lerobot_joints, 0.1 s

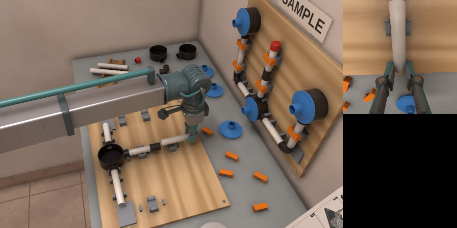R joints -9 87 213 216 0 -86 8, 928 132 906, 0 0 -100, 0 100 0, 18. Torso joints 696. Base. Camera 682 -455 1662, 20 66 -72, 96 -28 1
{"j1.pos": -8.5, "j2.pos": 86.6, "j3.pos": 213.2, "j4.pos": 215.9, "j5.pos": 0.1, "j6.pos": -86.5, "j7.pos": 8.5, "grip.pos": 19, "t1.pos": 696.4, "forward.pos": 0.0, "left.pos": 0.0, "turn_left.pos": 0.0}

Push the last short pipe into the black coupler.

{"j1.pos": -8.6, "j2.pos": 86.4, "j3.pos": 214.0, "j4.pos": 216.7, "j5.pos": 0.2, "j6.pos": -86.5, "j7.pos": 8.3, "grip.pos": 9, "t1.pos": 696.4, "forward.pos": 0.0, "left.pos": 0.0, "turn_left.pos": 0.0}
